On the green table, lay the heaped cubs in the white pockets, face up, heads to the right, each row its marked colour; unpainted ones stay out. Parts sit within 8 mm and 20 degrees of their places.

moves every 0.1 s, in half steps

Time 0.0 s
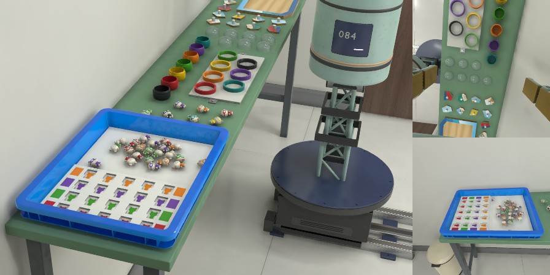C531 R517633760500600500404500530176e586452762

hold
R496500482
R489502457500502500500
R479504424500504500500
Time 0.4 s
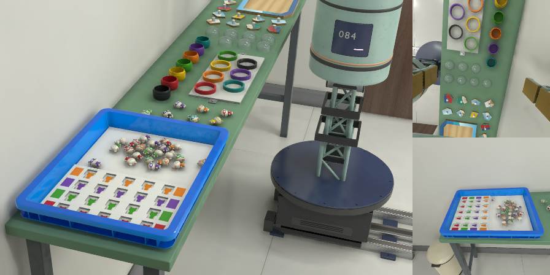C531 R516633754500600500405500531176e585453760

R470506401500504500500
R466508385498504500500
R466510379498504500500
R464512379496504500500
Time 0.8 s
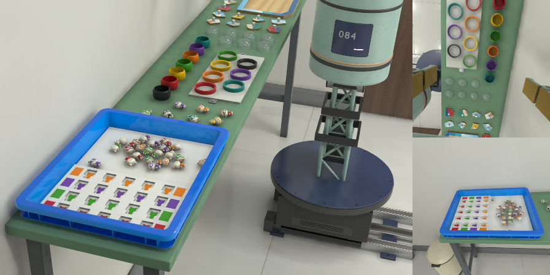C531 R509635731500600503406499534176e579456749

R463514377494504501500
R465516377494504501500
R465518377494504501500
R465520377494504501500
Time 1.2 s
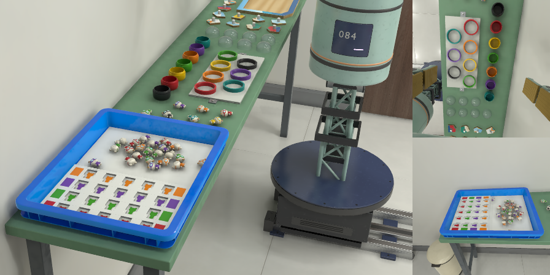C531 R502638706501600502407500537176e571461735

R463520377494504501500
R463520377494504503500
R465522377494506503500
R465524377
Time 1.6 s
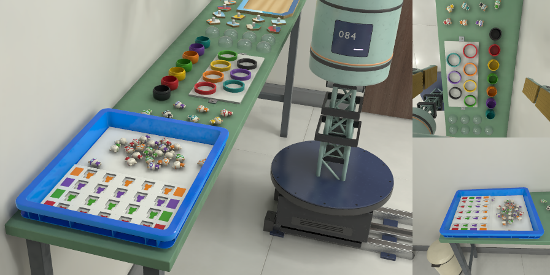C531 R495642681500600502409499540176e563468721

R463526375494504501500
R463528377494504501500
R463528377494506503500
R466528379
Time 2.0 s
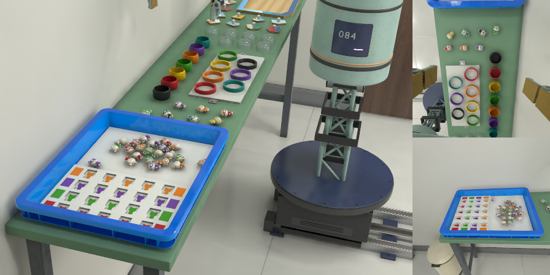C531 R488648656501600502410500544176e556478705

R464528379496504502500
R464530379496504500500
R464530379494504503500
R464532381494504503500
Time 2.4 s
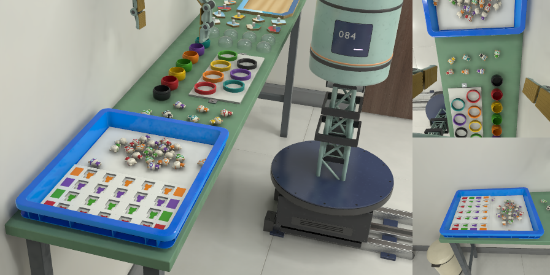C531 R481653631501600502411500546176e550491690

R464532381494506503500
R462534380
R464534381494504503500
R464534381495504505500
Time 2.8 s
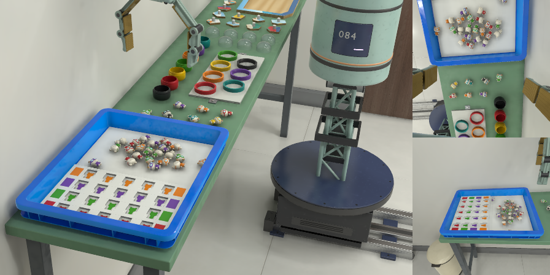C531 R474660607502600502413500550176e544507675

R464536383496504504500
R466536385496504502500
R467538389494504503500
R469532403494504503500
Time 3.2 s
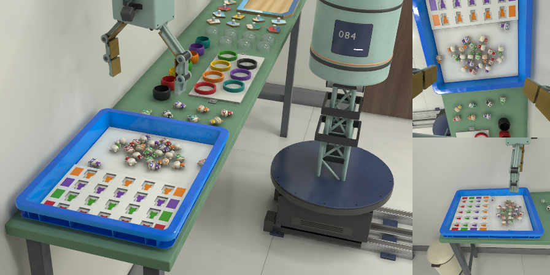C531 R468667584502600502415500552176e540527661

R475526424
R482516454495502505500
R491508479
hold
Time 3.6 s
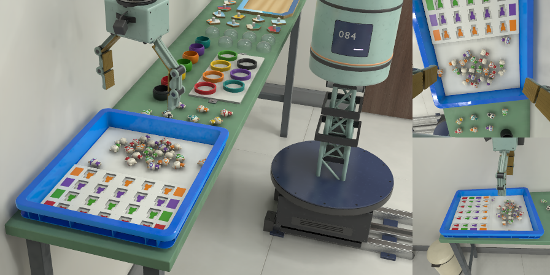C531 R465670575500600501415500553176e538538654

hold
R500500502498500500500
hold
R498504498500500500460
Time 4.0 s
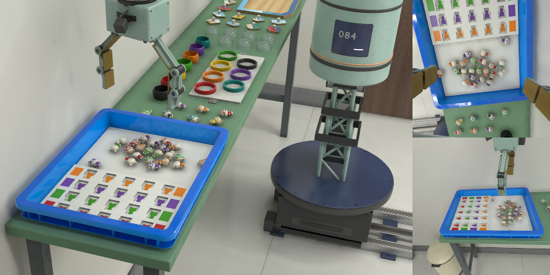C531 R465670576500600500415500553176e538537655

R493522493500504500460
R489542489500508500460
R486556486500512500460
R486562486498516500460
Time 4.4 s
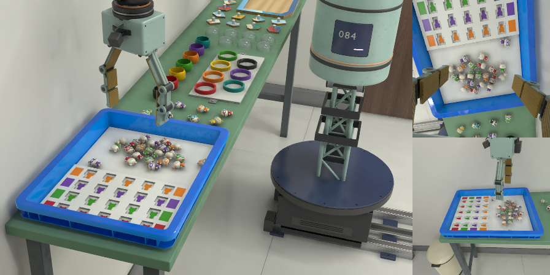C531 R463678573500600501419500559136e536544653

R484564484498518500460
R484566486498518502460
R486566484498516502460
R488564485498516502460
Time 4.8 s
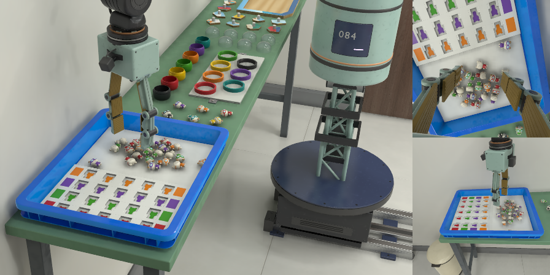C531 R460692570501600501427500568084e533557649

R488560487498514502460
R491550491498510502463
R495528495
hold
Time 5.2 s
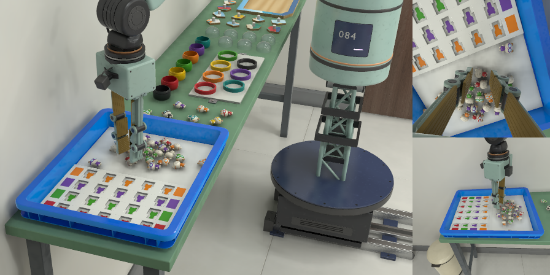C531 R458700569500600500431500573040e531566647

R500500500498500500500
hold
hold
R500512502
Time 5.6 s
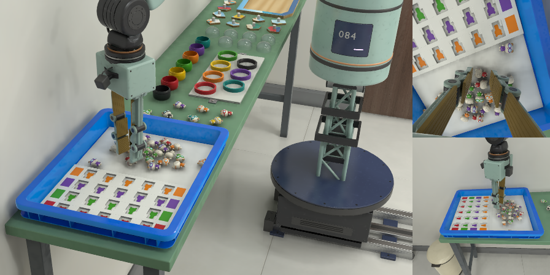C531 R458700569500600500431500573040e531566648

R500522502
R500530502
R500522500
R500510498
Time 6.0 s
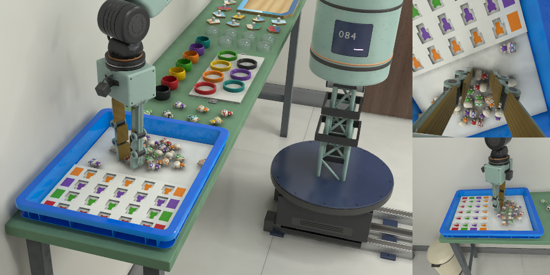C531 R458705569500600500431500573040e530568647

R500504498500500500487
R500500500
hold
hold
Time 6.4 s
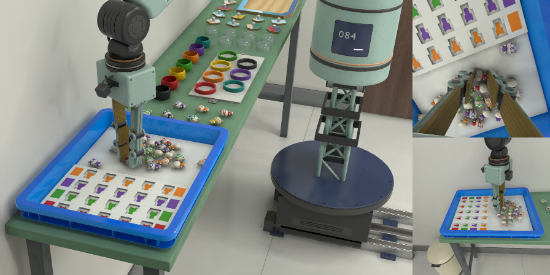C531 R458705569500600500431500573030e530569647

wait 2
R500498500
R500482500
R496466500
R476462501
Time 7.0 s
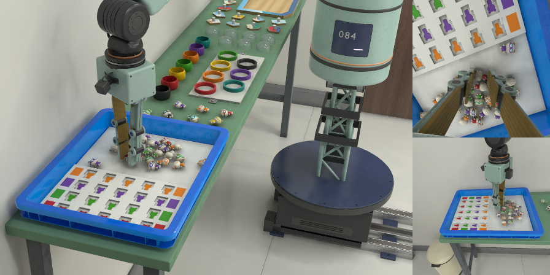C531 R458702569500600500431500573029e530567648

R456476501
R460510503
R480534502
R496538500
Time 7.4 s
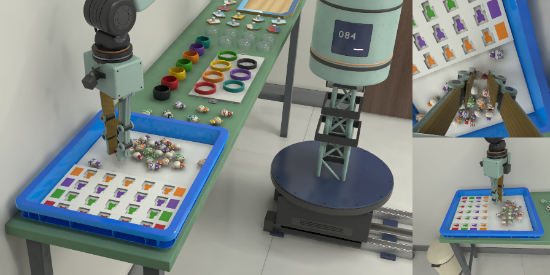C531 R452701569501600500431501573029e527574648

R498526500
hold
R500504500500500502510
R500500500
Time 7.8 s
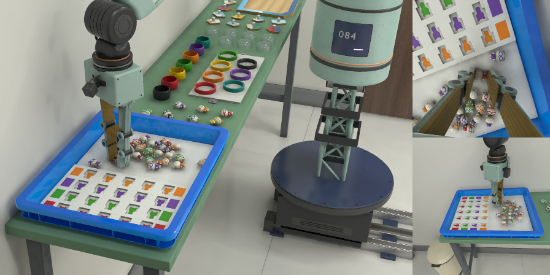C531 R451705569500600500431500573030e527576648

hold
hold
R500498500
R500480500
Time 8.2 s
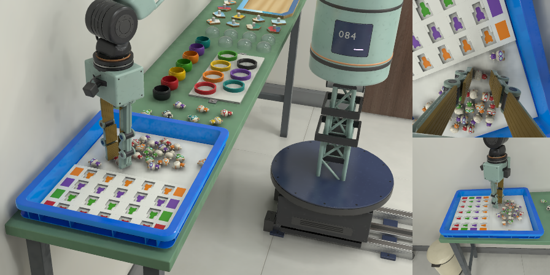C531 R452705569500600500431500573040e527575648

R500462500500494500500
R504462498502464502500
R505480493504430502491
R507496491506410501500
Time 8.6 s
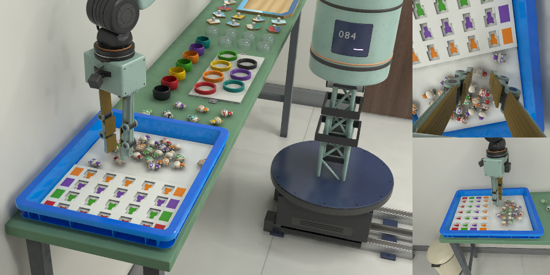C531 R452699569499600501416499554040e528571648

R507498493506406503500
R507500493506408503500
R509498491508408501500
R507502491510408499500
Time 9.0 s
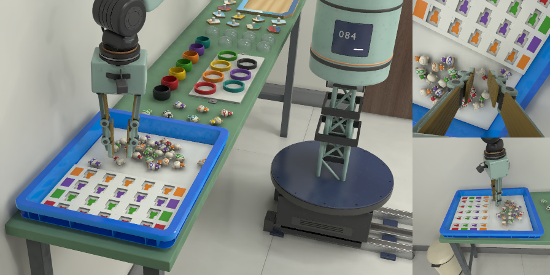C531 R453699567496600503400496498031e531572646

R509504491510410499500
R507504493508420499500
R505506495506438499500
R504504496504460500500
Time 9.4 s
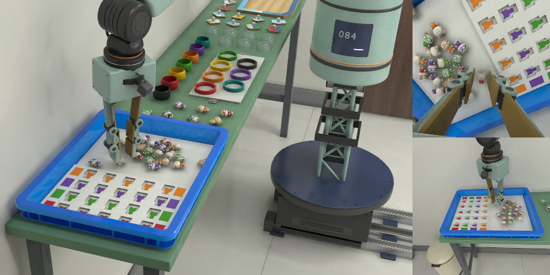C531 R455700566494600507422499437031e533574643

R502502498
hold
hold
R500514502500496502500
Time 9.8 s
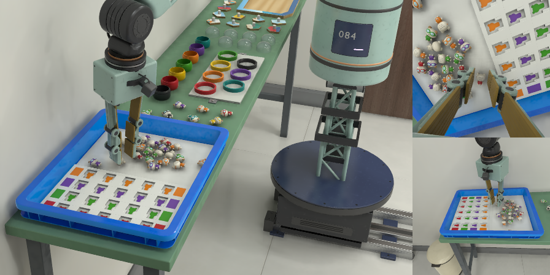C531 R455700565493600507427500432031e533574643

R498526502502494502500
R498532502
R498524500500498500500
R500512500
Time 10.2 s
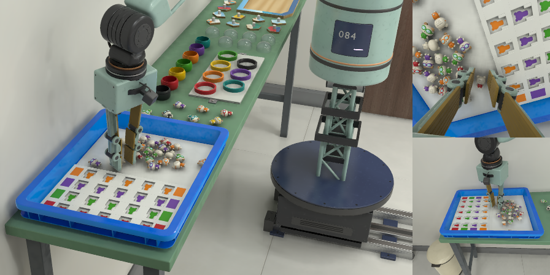C531 R455705566493599508429501430031e533577642

R500504498498500500488
hold
R500500500500500500500
hold
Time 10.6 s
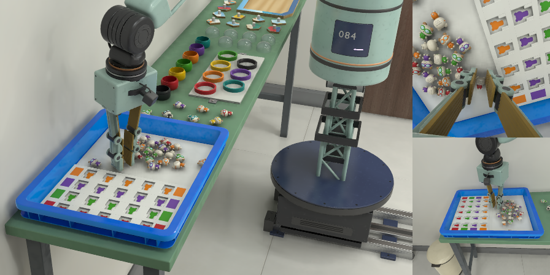C531 R455706566493599507429500429021e533577642

R500496500
R500480500
R498460496498502500500
R483446474488516503500
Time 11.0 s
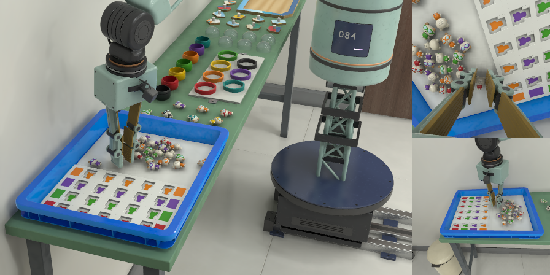C531 R455702565492599507429499430021e533574643

R464448450478532505500
R451464429466548502500
R444478420458556501500
R442488416451562498500
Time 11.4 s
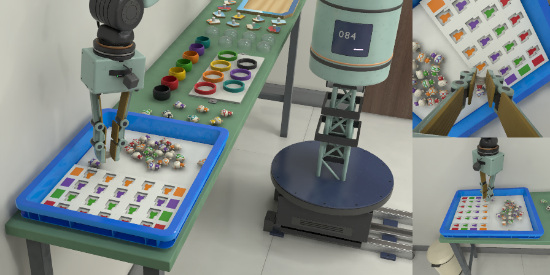C531 R446693553490599490411486456021e530575645

R442494416447564494500
R440494416445562490500
R440496416444558488500
R440498414448554484500
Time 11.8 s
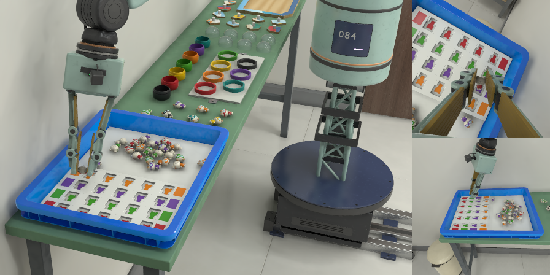C531 R435692535486592463401486503021e526580648

R442500418452546484500
R454502433464532488500
R471502455475518495500
R483500476
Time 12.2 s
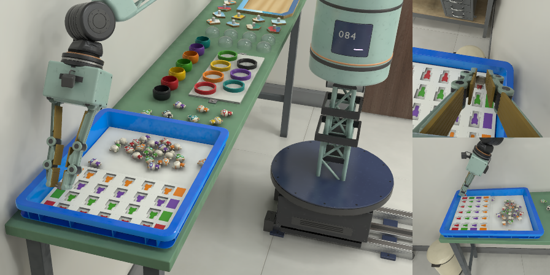C531 R426692523483583447404499529021e522596649

R493502491492502501500
hold
hold
hold
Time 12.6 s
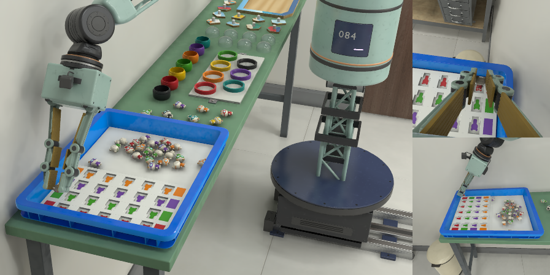C531 R425692521483581445405500530021e522596649

R498500500
R498508498498500500500
R498524498
R498542498498500502500
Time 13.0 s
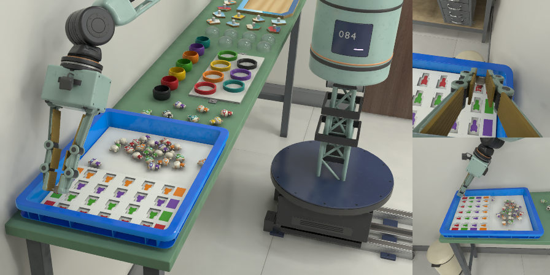C531 R425694521483581444405500530021e522598649

R498550498
R500542498
R500530498
R500512502
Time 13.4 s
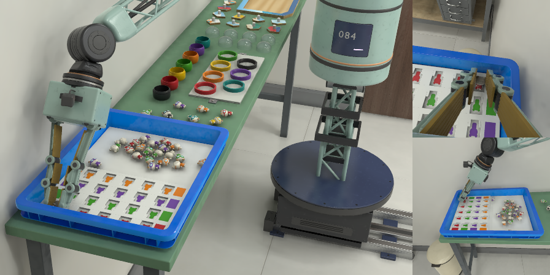C531 R425703521482581444405500530021e522605649

R501502508
R503500510
R503494510
R503492510
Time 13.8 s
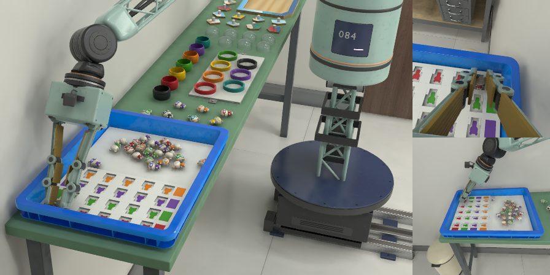C531 R425702522482580443405499530021e521599650

R504494514
R504494516
R506494517
R506498517
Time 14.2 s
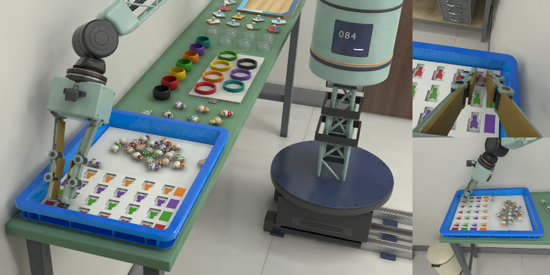C531 R426701525481580443405499530021e521592650

R506502517
R506504515
R506508513
R502506504
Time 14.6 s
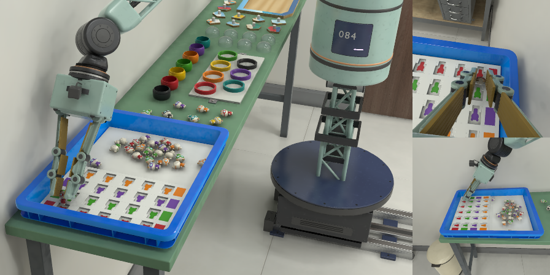C531 R427701528481580443405499530021e521587651

R499498490
R493494475
R490490463
R487496457
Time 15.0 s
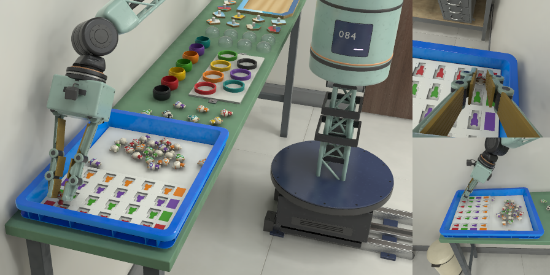C531 R426700525482581444405500530021e521595650

R488500463
R491502473
R494506485
R497510494
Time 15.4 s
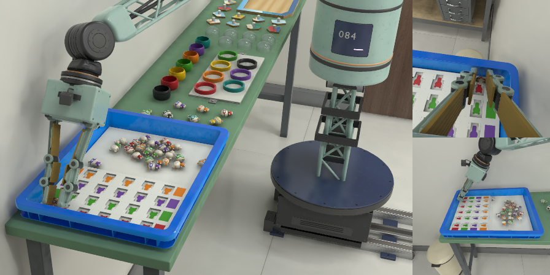C531 R425701519482581445405500530021e522614648

R498510502
R499508508
R501510510
R503512512
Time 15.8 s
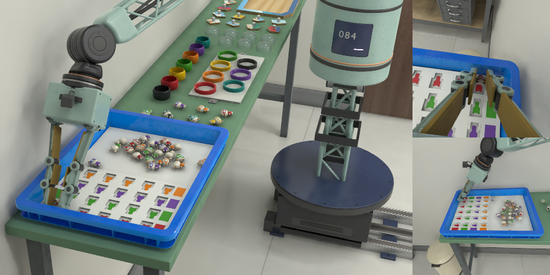C531 R425702520482580443405500530021e522607649

R503510510
R503504508
hold
hold
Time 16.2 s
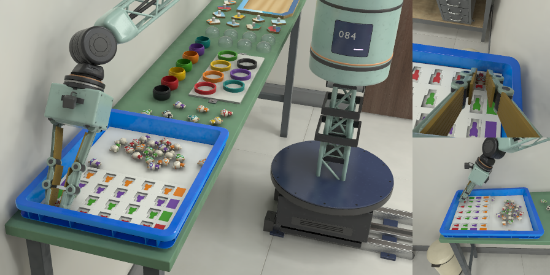C531 R425704522482580443405500530021e521603649

hold
R500500500502500500515
hold
hold
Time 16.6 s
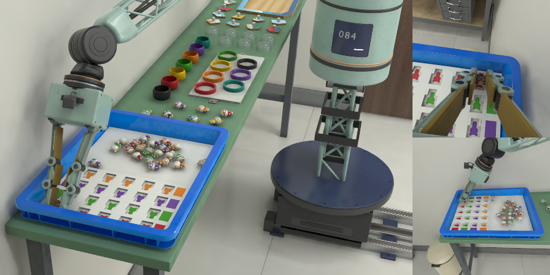C531 R425704522482581444405499530023e522604649

hold
hold
R500488500
R502466502
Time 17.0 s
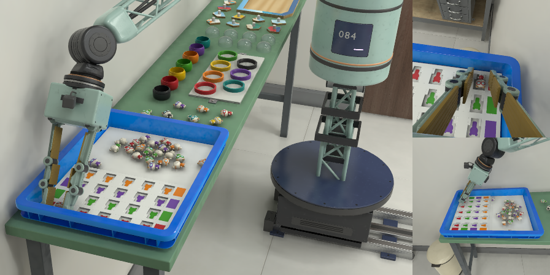C531 R425703522482581444405499530036e522603649

R516454512504498500500
R536456532512494499500
R558470550520492498500
R578476563530490497500
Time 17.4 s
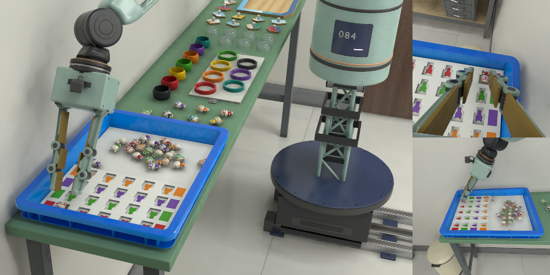C531 R431695527483584448404498527036e524583650

R591484572538486496500
R597494575543484493500
R595500575545484491500
R593504576547482488500
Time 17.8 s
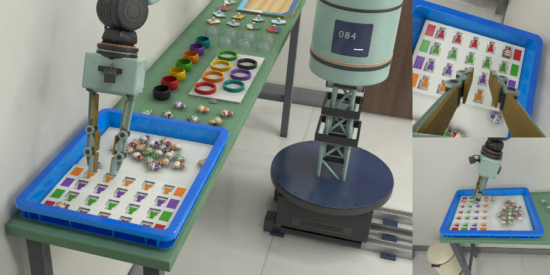C531 R448693540488593465402494518036e531563648

R593514574545482489500
R593522574541484489500
R584528567535486490500
R562532549527490491500
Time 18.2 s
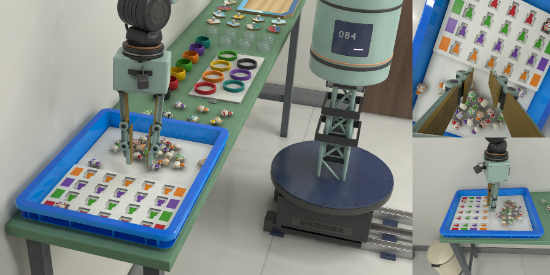C531 R468696557497600491400497504036e538557645

R538528532519494494500
R518518516511498495500
hold
hold
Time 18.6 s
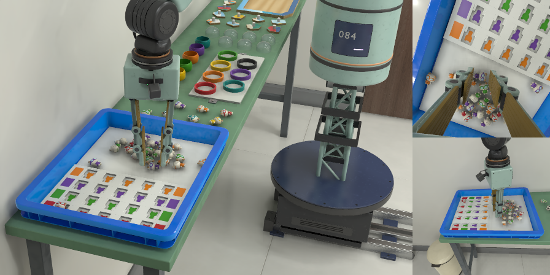C531 R473700561499600499400499502036e539559643

hold
hold
R502510502502500500500
R504520502
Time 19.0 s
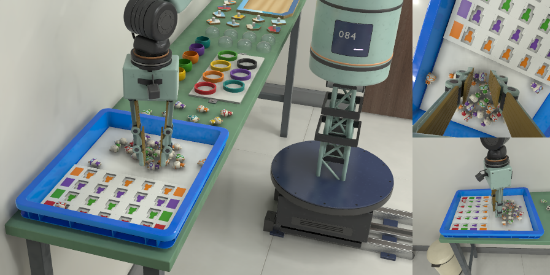C531 R473700561500600499400500502036e539560642

R504522502502500500500
R502516500
R500512500
R500512500
